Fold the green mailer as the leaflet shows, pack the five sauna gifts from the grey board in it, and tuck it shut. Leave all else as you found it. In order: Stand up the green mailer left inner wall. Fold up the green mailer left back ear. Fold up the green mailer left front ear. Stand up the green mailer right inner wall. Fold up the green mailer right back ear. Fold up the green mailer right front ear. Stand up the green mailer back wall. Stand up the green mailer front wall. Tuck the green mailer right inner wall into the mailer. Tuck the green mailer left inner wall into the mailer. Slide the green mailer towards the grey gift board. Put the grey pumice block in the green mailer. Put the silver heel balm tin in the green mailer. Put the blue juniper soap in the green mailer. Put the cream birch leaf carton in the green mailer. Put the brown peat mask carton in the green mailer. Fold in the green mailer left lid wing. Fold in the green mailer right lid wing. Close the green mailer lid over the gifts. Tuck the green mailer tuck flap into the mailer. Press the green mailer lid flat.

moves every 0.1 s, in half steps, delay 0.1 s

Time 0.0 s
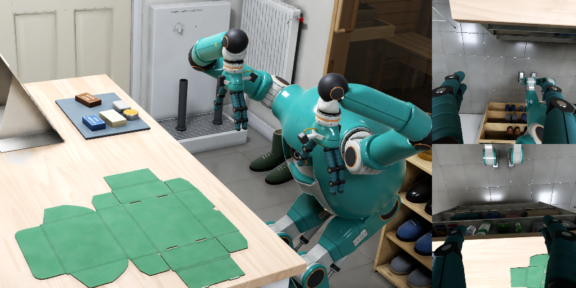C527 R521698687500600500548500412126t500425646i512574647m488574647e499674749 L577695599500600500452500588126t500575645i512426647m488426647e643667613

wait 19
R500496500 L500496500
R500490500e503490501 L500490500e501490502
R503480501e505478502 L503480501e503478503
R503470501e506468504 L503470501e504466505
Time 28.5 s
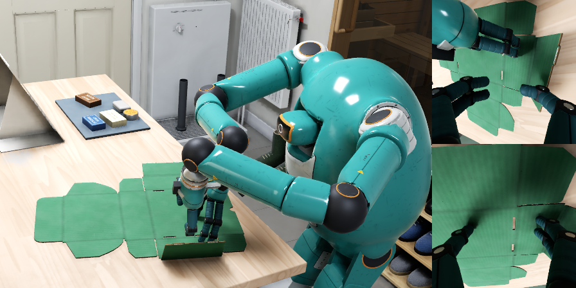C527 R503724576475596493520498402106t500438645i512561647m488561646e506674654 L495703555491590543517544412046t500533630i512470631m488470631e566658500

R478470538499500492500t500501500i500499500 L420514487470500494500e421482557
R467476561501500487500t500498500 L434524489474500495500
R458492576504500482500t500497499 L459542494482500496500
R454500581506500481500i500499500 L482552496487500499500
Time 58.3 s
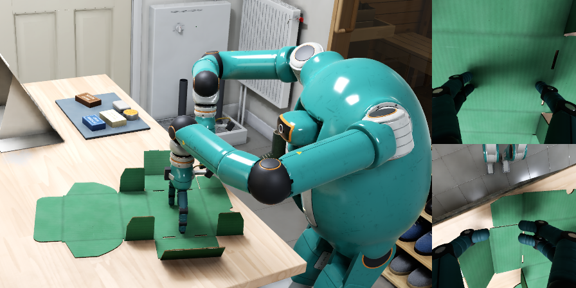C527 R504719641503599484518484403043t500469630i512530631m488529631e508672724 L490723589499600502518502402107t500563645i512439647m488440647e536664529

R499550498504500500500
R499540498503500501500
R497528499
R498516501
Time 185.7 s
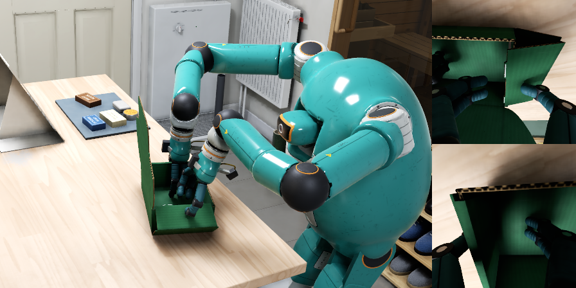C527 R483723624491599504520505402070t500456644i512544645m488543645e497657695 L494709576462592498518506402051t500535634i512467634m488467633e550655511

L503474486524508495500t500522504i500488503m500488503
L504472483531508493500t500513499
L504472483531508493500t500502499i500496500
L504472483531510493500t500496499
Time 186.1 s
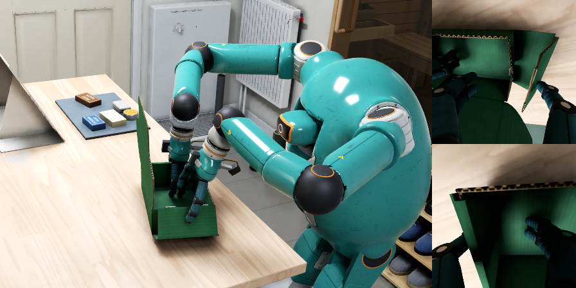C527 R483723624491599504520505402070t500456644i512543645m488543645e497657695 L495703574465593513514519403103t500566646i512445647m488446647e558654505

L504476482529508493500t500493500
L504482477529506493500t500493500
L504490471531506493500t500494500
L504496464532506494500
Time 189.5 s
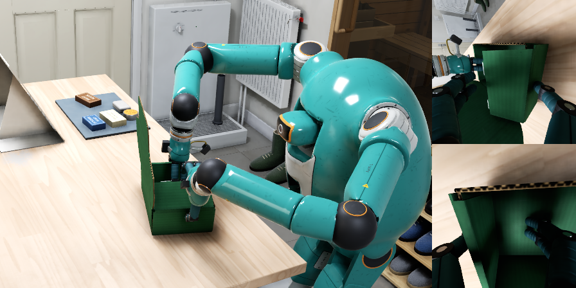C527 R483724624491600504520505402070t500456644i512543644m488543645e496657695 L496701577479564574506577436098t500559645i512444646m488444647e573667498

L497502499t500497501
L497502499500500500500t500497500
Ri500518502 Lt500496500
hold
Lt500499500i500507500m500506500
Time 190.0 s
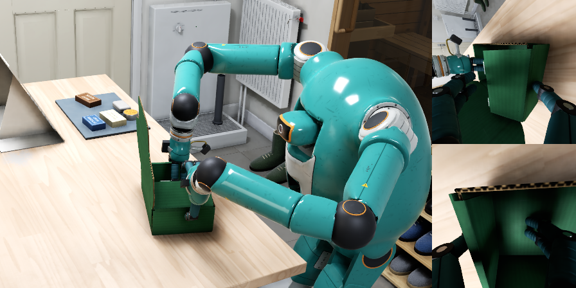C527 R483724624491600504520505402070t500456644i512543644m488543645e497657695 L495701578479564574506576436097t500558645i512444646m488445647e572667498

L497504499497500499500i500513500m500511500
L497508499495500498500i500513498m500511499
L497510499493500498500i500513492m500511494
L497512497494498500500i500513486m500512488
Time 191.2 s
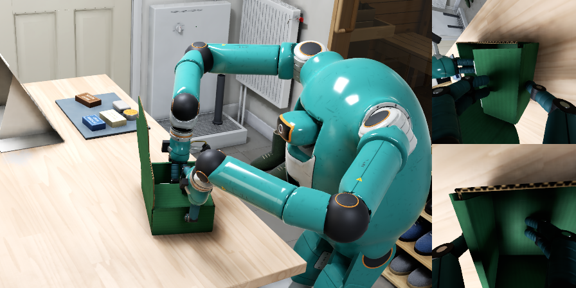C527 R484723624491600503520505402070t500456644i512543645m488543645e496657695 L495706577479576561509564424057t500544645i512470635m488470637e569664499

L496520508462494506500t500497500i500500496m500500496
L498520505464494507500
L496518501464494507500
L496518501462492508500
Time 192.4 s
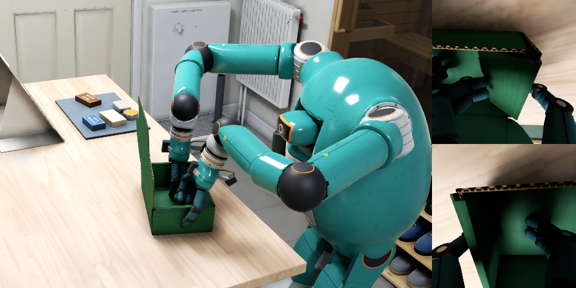C527 R484723624491600503520505402070t500456644i512543645m488543645e497657695 L494714578462592499518507402054t500541645i512470630m488469632e549656512

hold
hold
hold
hold
hold
hold
hold
hold
hold
hold
hold
hold
Ri500517501
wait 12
Ri500517500
hold
hold
Ri500517501
hold
hold
hold
L496510501491496499500
Ri500516502 L495514504485494499500
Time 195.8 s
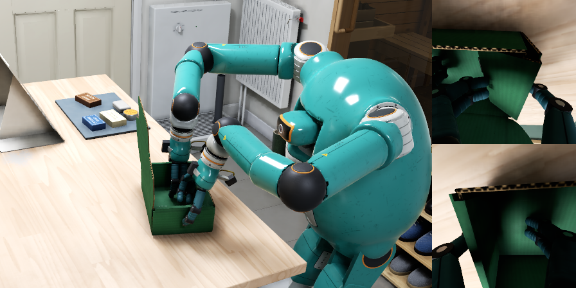C527 R483724624491600504520505402070t500456644i512544644m488543645e496657695 L494714578462592498518506402054t500541645i512470630m488469632e549656512

L496516501487496500500
L498514494493498503500
L499510492495498504500
Ri500516502 L499510492498498505500
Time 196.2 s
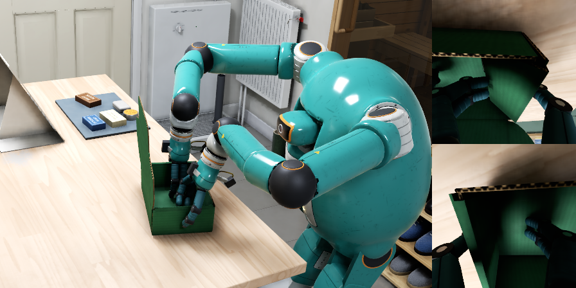C527 R483724624491600503520505402070t500456644i512543644m488543645e496657695 L493716578461591490521498402054t500541645i512470630m488469632e545657516

L498512490500500504500
L500510489500500504500e506498493
L500510489498500505500
L499508492
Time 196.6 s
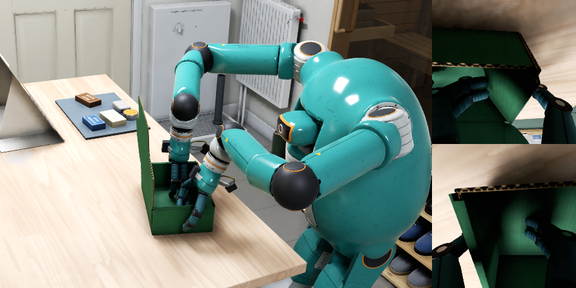C527 R484723624491600503520505402070t500456644i512543645m488543645e496657695 L494718577457589489522498402055t500541645i512469631m488469632e546657515

L498510490499500503500
L498510490500500504500
Ri500516502 L500510489500500504500
L499508492500502504500
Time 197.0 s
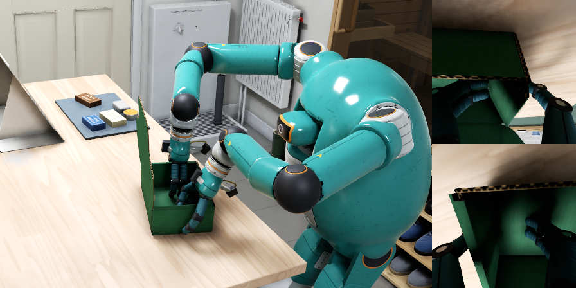C527 R484723624491600503520505402070t500456644i512543645m488543645e496657695 L494719575454588488522498402055t500541645i512469631m488469632e548658513

L499508492500500504500
L499510492498500505500
L499512492498500505500
L499514492500500504500
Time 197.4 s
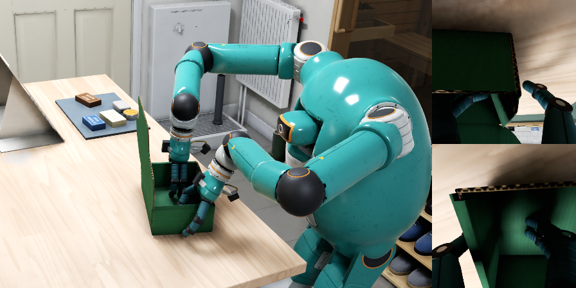C527 R484723624491600503520505402070t500456644i512543645m488543645e496657695 L494720574450586487521498402055t500541645i512468631m488469632e549659512

hold
hold
L499506496498500501500t500499500i500504500m500501500
Lt500498500
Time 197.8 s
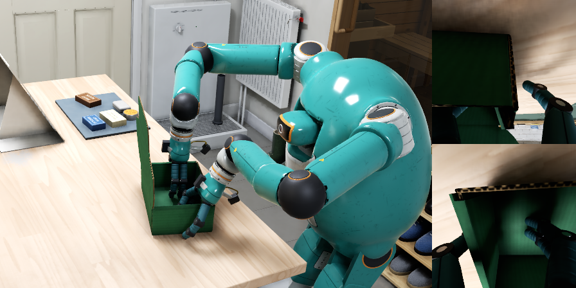C527 R484723624491600503520505402070t500456644i512543645m488543645e496657695 L494721573449585487521498402055t500541645i512467631m488469632e550660512

Lt500497500i500505500m500502500
Lt500497500
Lt500497499i500506499m500502499
Lt500497499m500502499
Lt500496500i500506499m500502499
Li500507499
Lt500490491i500514497m500509496
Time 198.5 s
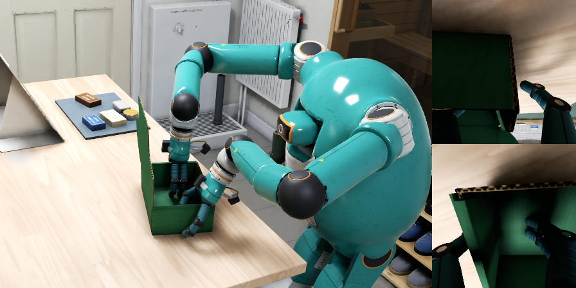C527 R484723624491600503520505402070t500456644i512543645m488543645e496657695 L494721573448585487521498402049t500536645i512468631m488472632e550660512

Lt500491491i500514497
Lt500492491i500515497m500509497
Lt500494492i500522495m500515497
Lt500491488m500514498
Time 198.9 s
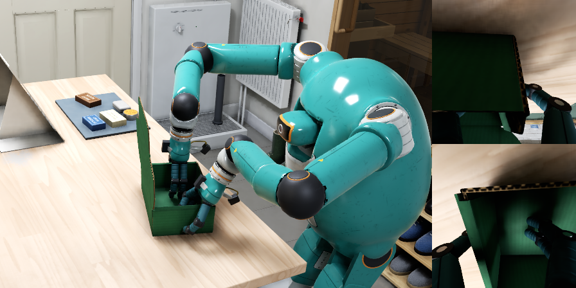C527 R484723624491600503520505402072t500456644i512546645m488543645e496657695 L494722574448585487521498402032t500526636i512474631m488479629e550661512

Ri500509502 Li500518495
Ri500505502 Lt500492492i500514495m500508498
Ri500502503 Lt500491494i500512496m500507498
Ri500499503 Lt500490495i500512496m500507498
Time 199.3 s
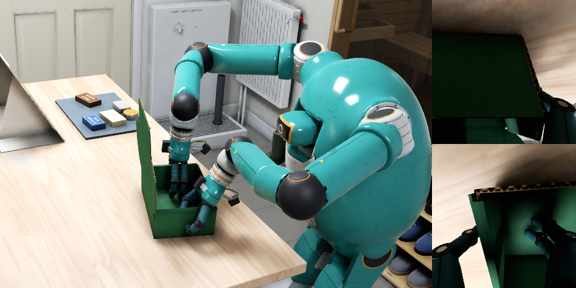C527 R484723623491600502520504402075t500456644i512553645m488543645e496657695 L494722573449585487522498402018t500523629i512486630m488490628e550661512

Ri500498503 Lt500488494i500513495m500509497
Ri500496502 Lt500487494i500514494m500510496
Ri500494502 Lt500486494i500514494m500510496
Ri500493502 Lt500485493i500514493m500511495
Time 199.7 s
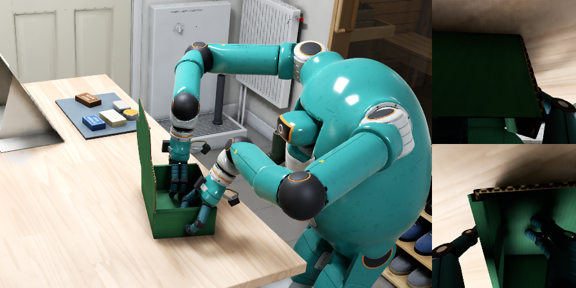C527 R484723623491600502520504402074t500456644i512552646m488543645e496657695 L494722573448585487522498402014t500522629i512489631m488492629e550661512

Ri500492501 Lt500485492i500514493m500512494
Ri500490501 Lt500484492i500515492m500512493
Ri500489501
Ri500488501 Li500514491m500513492
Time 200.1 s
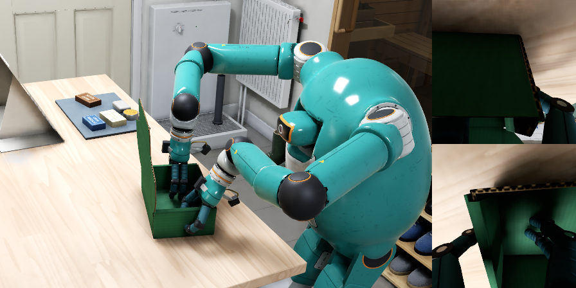C527 R484723623491600502520504402073t500456644i512550645m488543645e496657695 L494722572448585487521498402010t500520630i512492631m488494630e550661511

Ri500487501
Ri500487501 Lt500487493m500512491
Ri500486502 Lt500489495i500511493m500510493
Ri500486502 Lt500492497i500510494m500509494
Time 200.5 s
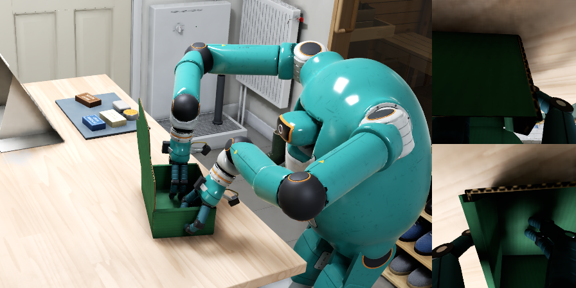C527 R484724623491600502519504402072t500456644i512548644m488543645e496658695 L494722573448585487521498402009t500520630i512492632m488494630e550661511

Ri500485502 Lt500493497i500508494m500508494
Ri500484502 Lt500494498i500508495m500507495
Ri500483501 Lt500495498i500507495
Ri500482501
Ri500482501 Lt500495498
Ri500481501
Ri500481501 Lm500506495
Ri500480501 Lt500496498
Ri500479501
Ri500479500 Lt500495497
Ri500479500
Ri500478500 Lm500507495
Lt500494498i500508495
Ri500477499 Li500508494m500507494
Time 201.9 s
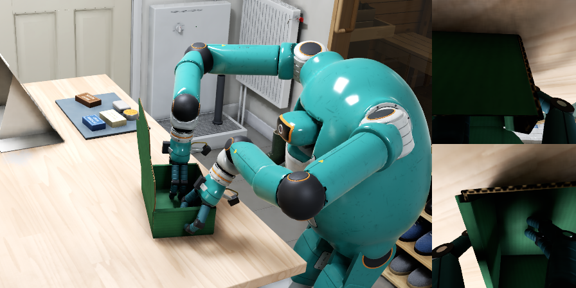C527 R484723622491600502519504402071t500456644i512546645m488543645e496658695 L494722573448585487521498402010t500521631i512492632m488494630e550661512

R499524515 Lt500492497i500509493m500508493
R499514515i500477499 Lt500487494i500513491m500512491
R497500516i500479499 Lt500484492i500514489m500514489
R496476517i500487500
R497450516i500502501m500499500 Lt500484493i500515490m500515490
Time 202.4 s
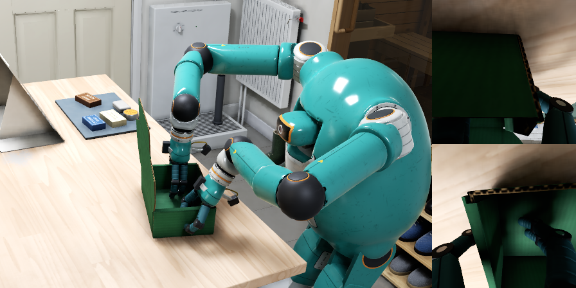C527 R484723624491599505519506402063t500456644i512528644m488544645e496657695 L494722573448585487522498402008t500519630i512494631m488495628e550661512

R500430511i500515501
R500422504i500518501 Lm500515489
R498432501i500514500e502456499
R498448501i500508500
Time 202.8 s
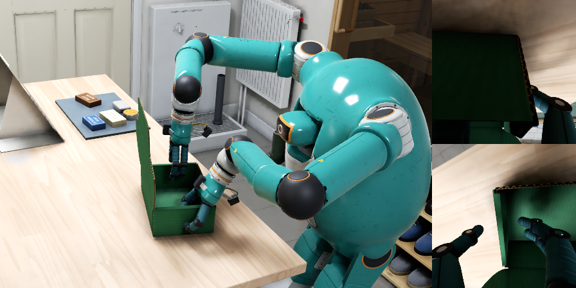C527 R483709626490599506519508402066t500456644i512535646m488543645e496649696 L494721573448584487521498402005t500518630i512495631m488496629e550660512

R500472500
hold
R500502500 L500502500t500486494i500514489m500515488
hold
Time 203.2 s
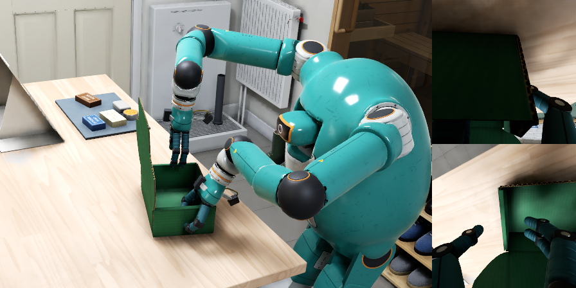C527 R483701626490599507519508402069t500456644i512542646m488543645e497644696 L494722573448585487521498402005t500518630i512495631m488496629e550660512

hold
hold
hold
R498500501 L503500501t500487495m500515487
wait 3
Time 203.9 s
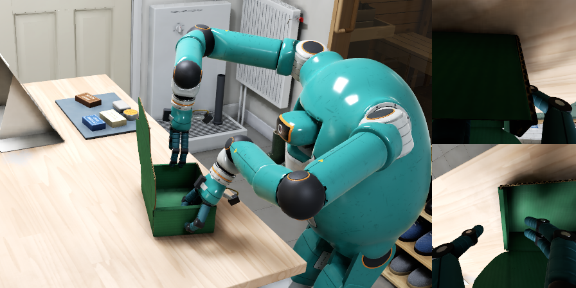C527 R483701626490599507519508402069t500456644i512542646m488543645e497644696 L494721573448585487521498402005t500518630i512495630m488496628e550660512

R500500483t500505495i500493490m500493490 L500502500
R498498467497500499500t500510489i500489485m500488485
R498496456497500497500t500511486i500489486m500489486 Lt500487496i500515488m500516487
R497496448496498495500t500509490i500490493m500490493 L500504500
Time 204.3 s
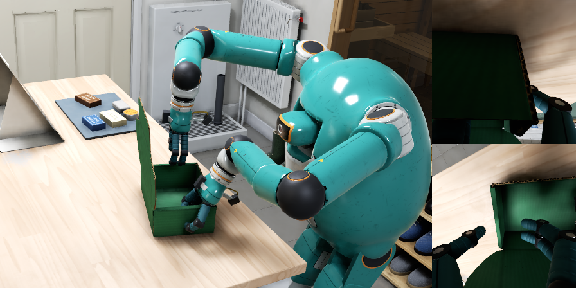C527 R483701621491599505519507402053t500463637i512533635m488533635e496644693 L494722573448585487521498402005t500518630i512495630m488496628e550660512

R497496441496498495500t500506495i500490498m500490498
R498496439494500496500t500503498i500494499m500495499
R498496439494500496500t500503500i500495500m500495500 L502502499
R496498439496500495500t500505500i500497500m500497500
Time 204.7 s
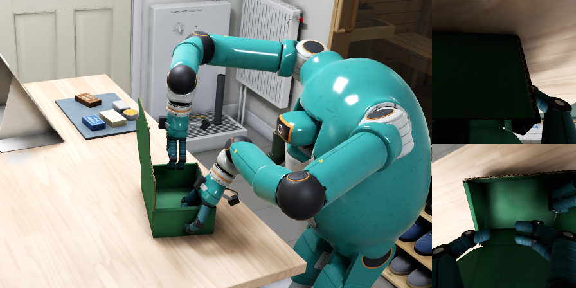C527 R483700610494600503520504402036t500471630i512524631m488524631e496645682 L494722573448585487522498402005t500518631i512496630m488497628e550661512

R496500439499500496500t500505500i500499500m500499500 L500502500
R496504438503500497500t500508497i500496498m500497498 L500502500
R496510438506500498500t500501500i500499500m500499500 Lm500515486
R495514440507500497500t500503498i500495498m500495498 L500504500
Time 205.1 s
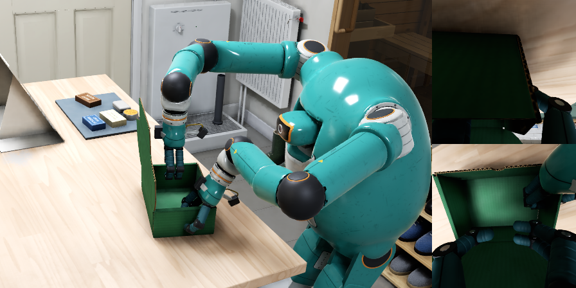C527 R482700595498600503520503402027t500478628i512521630m488522630e498646668 L494722573448585487522498402005t500518631i512496630m488497628e550661512

R493514443507500497500t500500501i500501501m500500501
R495514446507500497500t500502500i500498500m500498500
R496510456506500500500t500500501i500502501m500502501 L500504500
R499508468506500500500
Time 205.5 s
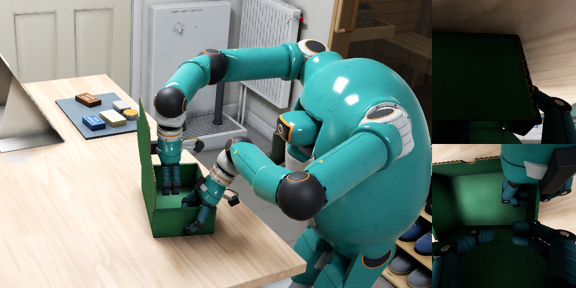C527 R481703583501600509520509402024t500479629i512519630m488520630e504647650 L494722573448585487522498402004t500518631i512497630m488497628e550661512

R498504484
hold
hold
R500500500 Li500514488m500516485
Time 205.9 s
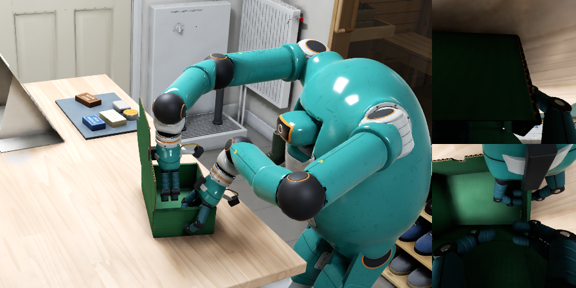C527 R481703580501599511520511403026t500478629i512521630m488521630e509647642 L494722573448585487522498402004t500518631i512497630m488497628e550661512

hold
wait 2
R497498499
hold
hold
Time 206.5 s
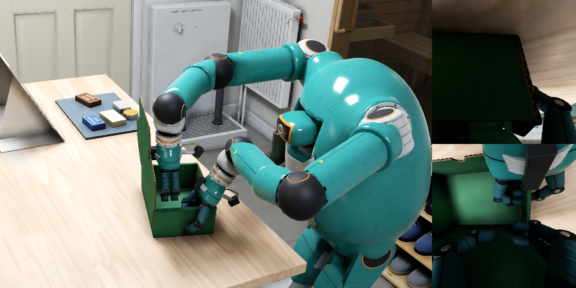C527 R481703580500599511520511403026t500478629i512521630m488521630e509647642 L494722573448585487522498402004t500518631i512497630m488497628e550661512

hold
R500512489500502500500 L500506500
R499524479
R499526481500502500500 L502508499
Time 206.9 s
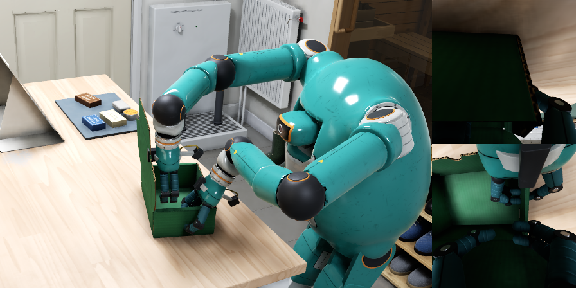C527 R481705578501599511519511402026t500478629i512521630m488521630e509648641 L494722573448584486522498402004t500518630i512497629m488497628e550661512

R499520492
R497516499
R498514501 L500510500
R500514500
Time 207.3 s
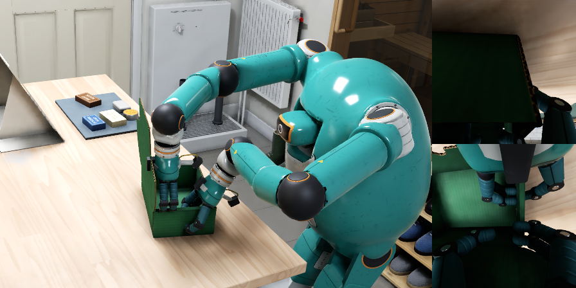C527 R481709576501599511519510402025t500478629i512520630m488520629e512650637 L494722573448584486522498402004t500518630i512497629m488497628e550661512

R498518501m500501502 L502512499
hold
R499516503i500502503
Ri500503503m500503504
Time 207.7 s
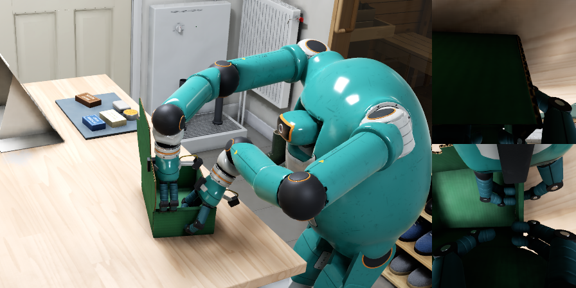C527 R481709576500600509519509402024t500478629i512519628m488519628e512651638 L494722573448584486522498402004t500518630i512497629m488497627e550661512

Ri500504504m500504505
Lt500489496i500513489m500515486
R498520505i500505504m500505505 L502514499t500490497i500512490m500513489
R498526505i500505504m500505505 L502516499t500491497m500512490
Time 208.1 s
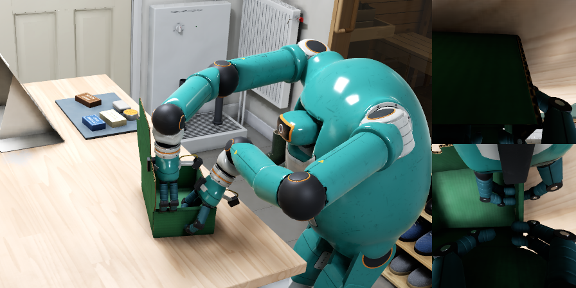C527 R481709576500600509519509402024t500478629i512519629m488519628e511651638 L494722573448584486522498402004t500518630i512497629m488497627e550661512

R498532505m500506506 L502518499t500491498i500510492m500511492
R498534505i500506505 L502520499t500492498
R498534505i500507505m500507507 Li500509493m500510493
Rm500508507
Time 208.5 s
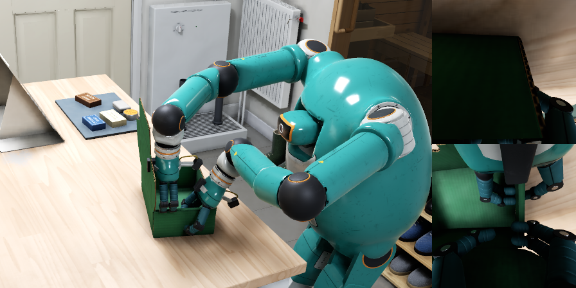C527 R481710576500600508519508402023t500478629i512518629m488518628e511651639 L494723573448584486522498402005t500519630i512497628m488497627e550662512

Ri500508506m500509508 Lm500509494
Ri500509506 Li500508494
Rm500510508 Lt500493499m500508495
Ri500510506m500510508 Li500506496m500507496
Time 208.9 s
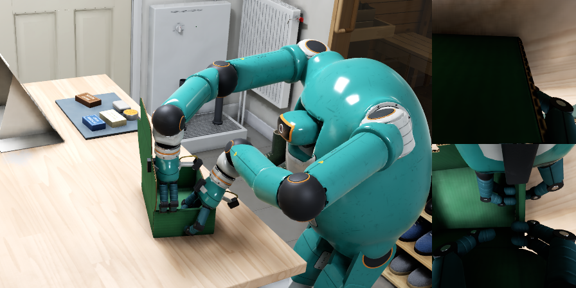C527 R480710576500600508519508402023t500478629i512519629m488518629e511652639 L494724573448584486522497402005t500519630i512497629m488497627e550662512

R497532503i500510506m500511508 Lt500494499m500506497
R497534503i500511506 L502514499i500505497
R498536505m500512508
R498538505i500511507m500512509 L502514499t500494499m500505498
R499540503i500511507m500512509 Li500504498
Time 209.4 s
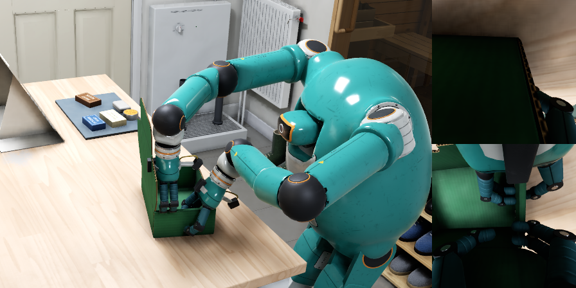C527 R480710576500600507519507402024t500478629i512519630m488519629e510652639 L494724573448584486522498402005t500519630i512497629m488498627e550662512

Ri500512507 Lt500495499
Rm500513509
Lm500504498
Ri500513507m500514509
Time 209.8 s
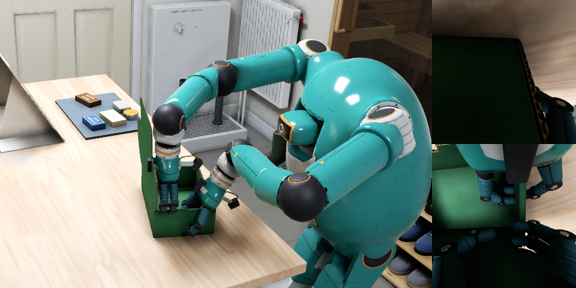C527 R480710576500600507519507402024t500478629i512519630m488519630e510652640 L494724573448584486522497402005t500520630i512497629m488498627e550662512

R498538505 Lt500492497i500505497m500505497
R499528503508502499500m500515509e507504491 L499510498t500487494i500508495m500508495
R499518503506502498500i500513507m500514509e502498495 L499508498t500483492i500511493m500511493
R498506501504500499500m500513508e503498497 L499504498500500500500
R500494500503500501500i500510504 L500502500t500482492i500512493m500512493
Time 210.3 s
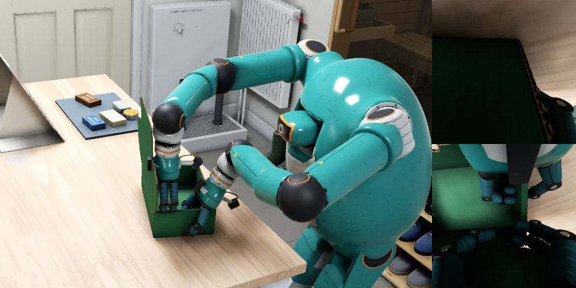C527 R480710576500600506519506402027t500478629i512522632m488522632e509650641 L494724573448584486522498402005t500520630i512497629m488498627e550662512

R500472511505500502500i500507502m500508504 Lt500483491
R500454530507500502500i500502499m500505501 Li500512492m500511492
R499464565510500503500i500493496m500495496
R499488594512502504500i500490494m500490493 Lt500483491m500513490
